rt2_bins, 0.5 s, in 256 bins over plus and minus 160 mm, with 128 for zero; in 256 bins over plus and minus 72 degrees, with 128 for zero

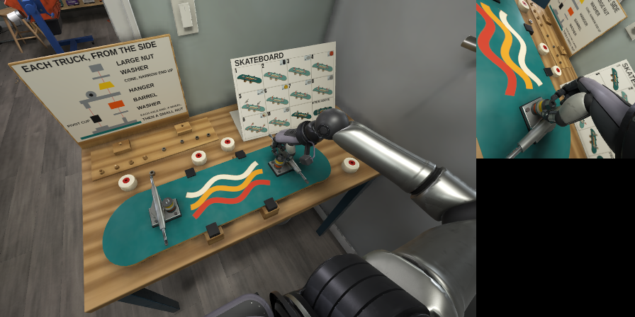R 435 -324 124, -2 0 -100, 91 41 -2, 14, tips 13 20 104, 13 58 106, 6 36 62, -8 33 55. Base. Head -25 52. Camera 117 -34 635, 56 -26 -79, -42 -91 0

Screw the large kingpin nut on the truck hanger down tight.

0 128 128 128 128 128 227 211 128 128 128 128 128 128 128 128 128 128 128 128 128 128 128 128 128
